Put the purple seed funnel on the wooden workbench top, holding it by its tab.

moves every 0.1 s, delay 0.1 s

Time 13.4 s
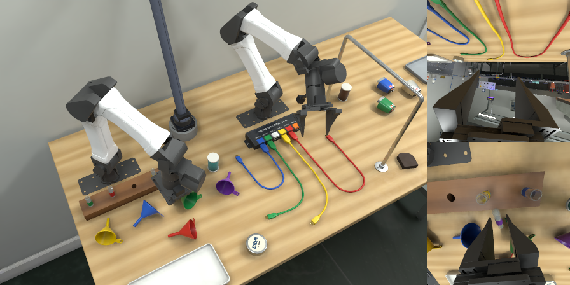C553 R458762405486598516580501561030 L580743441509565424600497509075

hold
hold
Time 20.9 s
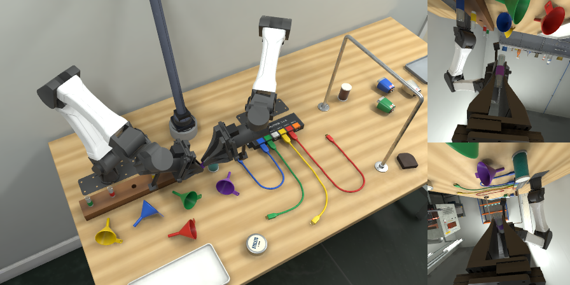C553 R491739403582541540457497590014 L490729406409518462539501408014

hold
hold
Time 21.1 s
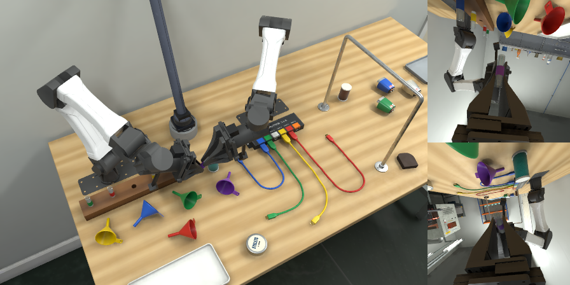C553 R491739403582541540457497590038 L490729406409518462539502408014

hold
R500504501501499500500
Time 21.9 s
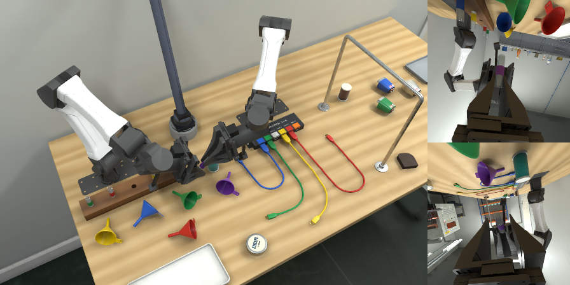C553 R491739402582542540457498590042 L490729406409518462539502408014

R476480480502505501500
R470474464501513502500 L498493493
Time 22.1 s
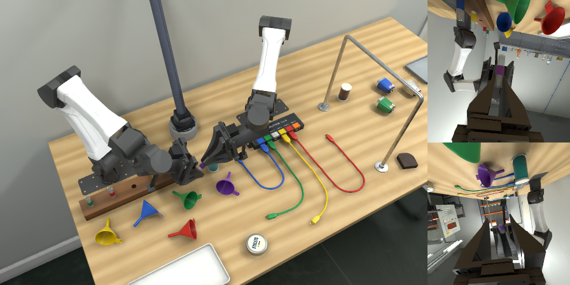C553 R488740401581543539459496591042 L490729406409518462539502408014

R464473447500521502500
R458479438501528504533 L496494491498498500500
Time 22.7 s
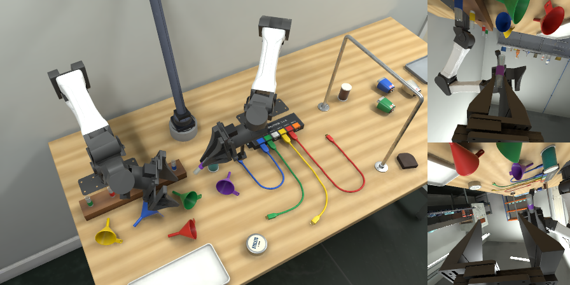C553 R473733376588546506497492600075 L488729405410519460541501409014

R438503437509540507500 L455521497519484481500
R434506440509541507500 L450526500524481475500
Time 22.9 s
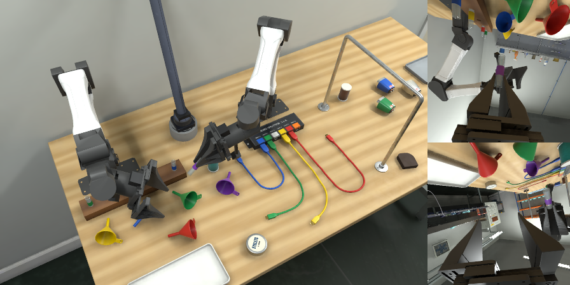C553 R467733369588548495510491599075 L483729405412523459542502409014

R430506443508542506500 L448529503527479469500
R426506448508543505500 L450531506528477464500
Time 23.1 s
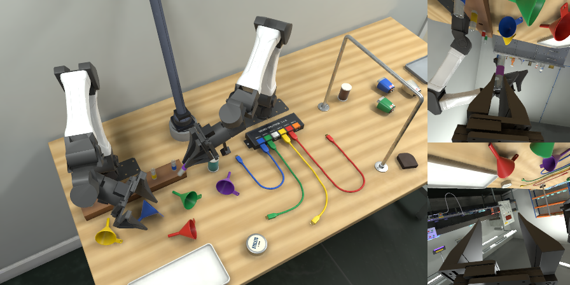C553 R458734361584551482528488595075 L474730405415533458546506411014

R422507454509543504500 L452533508529476461500
R418510461510544504500 L453535510529476460500
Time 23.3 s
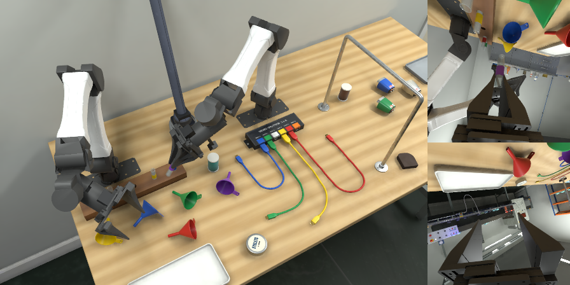C553 R447736354577554466549484586075 L462731405424549457553508416014

R417514468511544503500 L452536510527478460500
R419516476511542502500 L452538509524480464500
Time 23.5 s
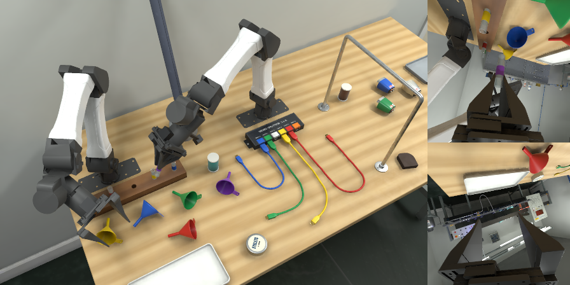C553 R436738349568557454565481574075 L452733405435562457560508421014

R422517483510540502500 L453539507519484471500
R432517489509534501500 L456538505514488479500
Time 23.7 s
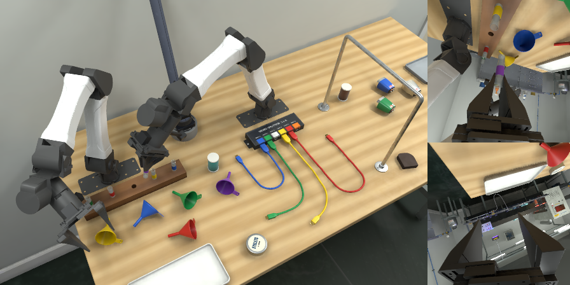C553 R426739347559560445577479560075 L442735404444572458566507425014

R446515494507527500500 L462535502508492488500
R463514498506519500500 L472533502505495493500
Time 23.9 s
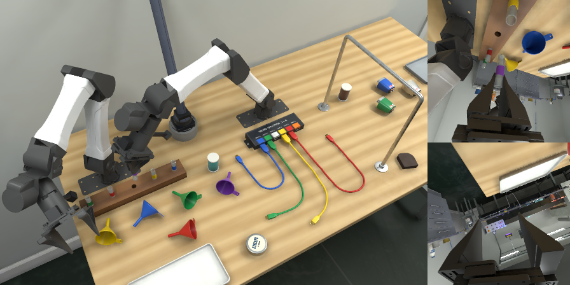C553 R417740345550561439585478548075 L435739404450577459569506427014

L484530502503496495500
R489510501 L492525502502497496500
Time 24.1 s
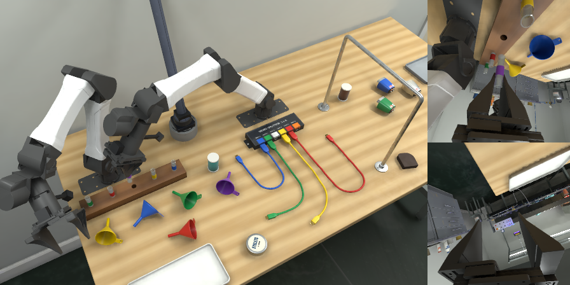C553 R413741345547562437588477542075 L432742404452578460569506428014

hold
L497511500501498498500
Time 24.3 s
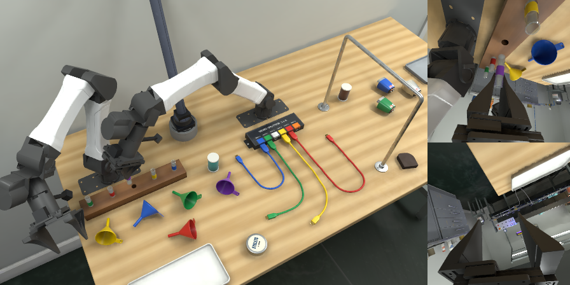C553 R412741345545563437588477540075 L431745404454579461570505429014

hold
hold
hold
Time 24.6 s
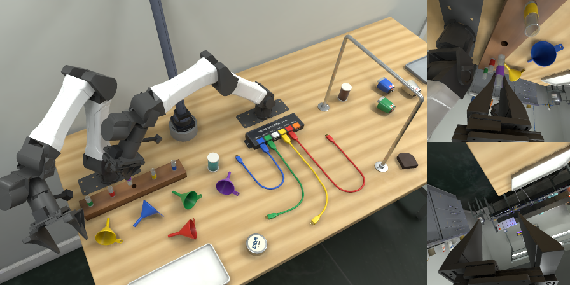C553 R412741345545563437589477540075 L431745404454579460570505429014

L498504502500499499500
L500502503499499500500
L501503504500499499500
L503506506
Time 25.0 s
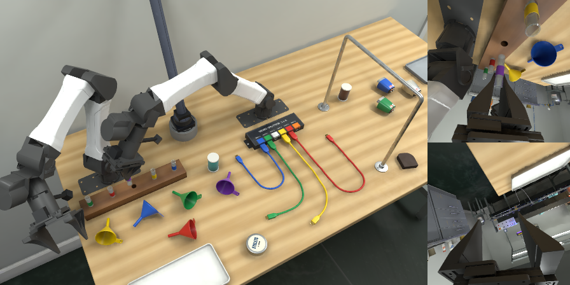C553 R412741345545563437589477540075 L431745404454579460570505429014

L503508506500499498500
L502506505
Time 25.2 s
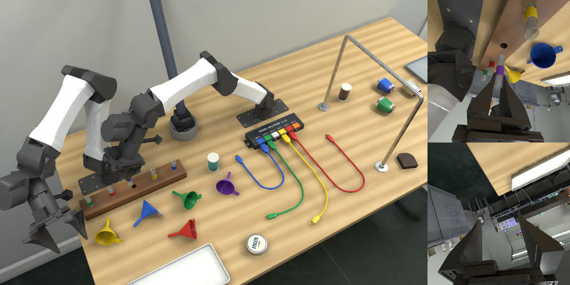C553 R412741345545563437589477540075 L432747405456581461571505429014

L499502504
L497498502
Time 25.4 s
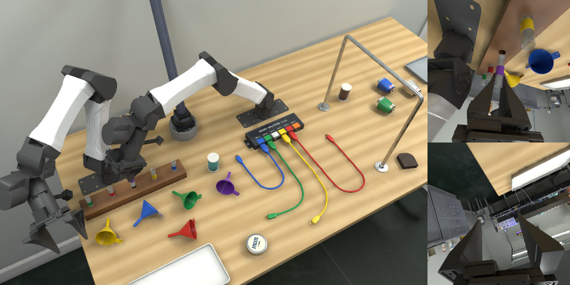C553 R412741345545563437589477540075 L433750406458582462571504429014

hold
hold
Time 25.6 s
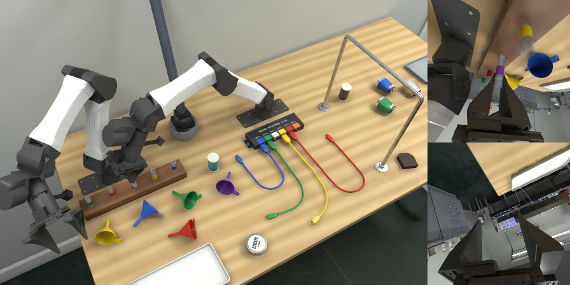C553 R412741345545563437589477540075 L433751406458582462571504429014

hold
hold
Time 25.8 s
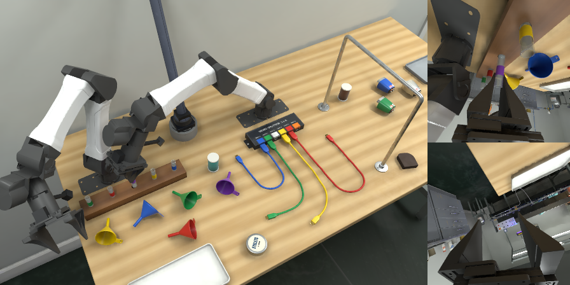C553 R412741345545563437589477540075 L433751406458582462571504429014

hold
L497492501
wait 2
L496492501498499503500
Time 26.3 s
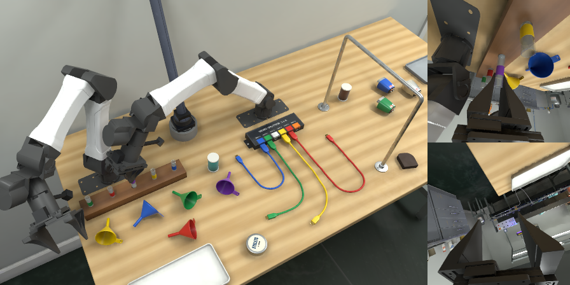C553 R412741345545563437589477540075 L433751406457582461571504429014

hold
L495494500497499504500
L496495500
L496498500
